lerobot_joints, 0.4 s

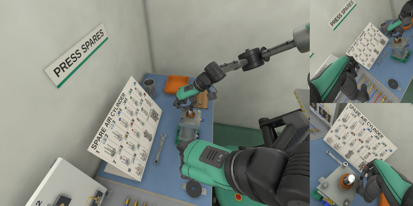R joints 45 17 -53 99 19 -85 47, 511 2 185, -1 2 -100, 99 14 0, 1, tips 18 34 106, 18 58 108, 7 43 64, -9 41 57, -21 40 52. L joints 46 87 -30 118 91 -67 6, 439 322 362, 1 0 -100, -91 42 -1, 32, tips 16 -15 108, 16 -79 108, 6 -43 74, -10 -40 66, -21 -39 59. Torso joints 359. Base. Camera 475 452 729, 25 -63 -74, -96 -26 -10
{"right_j1.pos": 44.8, "right_j2.pos": 17.5, "right_j3.pos": -52.6, "right_j4.pos": 99.2, "right_j5.pos": 19.3, "right_j6.pos": -84.8, "right_j7.pos": 47.0, "right_grip.pos": 1, "right_thumb_x.pos": 17.6, "right_thumb_y.pos": 34.4, "right_thumb_z.pos": 106.4, "right_index_x.pos": 18.4, "right_index_y.pos": 57.9, "right_index_z.pos": 107.7, "right_middle_x.pos": 6.8, "right_middle_y.pos": 43.4, "right_middle_z.pos": 63.7, "right_ring_x.pos": -9.5, "right_ring_y.pos": 40.7, "right_ring_z.pos": 57.4, "right_little_x.pos": -21.3, "right_little_y.pos": 40.3, "right_little_z.pos": 52.0, "left_j1.pos": 45.6, "left_j2.pos": 86.9, "left_j3.pos": -29.7, "left_j4.pos": 117.5, "left_j5.pos": 90.8, "left_j6.pos": -66.5, "left_j7.pos": 5.6, "left_grip.pos": 33, "left_thumb_x.pos": 15.9, "left_thumb_y.pos": -14.5, "left_thumb_z.pos": 107.6, "left_index_x.pos": 15.8, "left_index_y.pos": -78.8, "left_index_z.pos": 107.7, "left_middle_x.pos": 6.3, "left_middle_y.pos": -43.5, "left_middle_z.pos": 74.1, "left_ring_x.pos": -9.5, "left_ring_y.pos": -39.9, "left_ring_z.pos": 66.1, "left_little_x.pos": -21.4, "left_little_y.pos": -39.1, "left_little_z.pos": 59.5, "t1.pos": 359.1, "forward.pos": 0.0, "left.pos": 0.0, "turn_left.pos": 0.0}

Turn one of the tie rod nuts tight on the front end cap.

{"right_j1.pos": 44.9, "right_j2.pos": 12.8, "right_j3.pos": -53.1, "right_j4.pos": 96.6, "right_j5.pos": 11.0, "right_j6.pos": -93.5, "right_j7.pos": 59.2, "right_grip.pos": 3, "right_thumb_x.pos": 17.5, "right_thumb_y.pos": 33.2, "right_thumb_z.pos": 106.5, "right_index_x.pos": 18.4, "right_index_y.pos": 59.2, "right_index_z.pos": 107.6, "right_middle_x.pos": 6.8, "right_middle_y.pos": 43.6, "right_middle_z.pos": 64.4, "right_ring_x.pos": -9.5, "right_ring_y.pos": 41.0, "right_ring_z.pos": 57.2, "right_little_x.pos": -21.0, "right_little_y.pos": 40.3, "right_little_z.pos": 51.8, "left_j1.pos": 45.7, "left_j2.pos": 86.7, "left_j3.pos": -29.7, "left_j4.pos": 117.5, "left_j5.pos": 90.6, "left_j6.pos": -66.7, "left_j7.pos": 5.7, "left_grip.pos": 33, "left_thumb_x.pos": 15.9, "left_thumb_y.pos": -14.5, "left_thumb_z.pos": 107.6, "left_index_x.pos": 15.5, "left_index_y.pos": -78.9, "left_index_z.pos": 107.7, "left_middle_x.pos": 6.3, "left_middle_y.pos": -43.5, "left_middle_z.pos": 74.2, "left_ring_x.pos": -9.6, "left_ring_y.pos": -39.8, "left_ring_z.pos": 66.1, "left_little_x.pos": -21.2, "left_little_y.pos": -39.1, "left_little_z.pos": 59.5, "t1.pos": 359.1, "forward.pos": 0.0, "left.pos": -0.1, "turn_left.pos": 0.0}
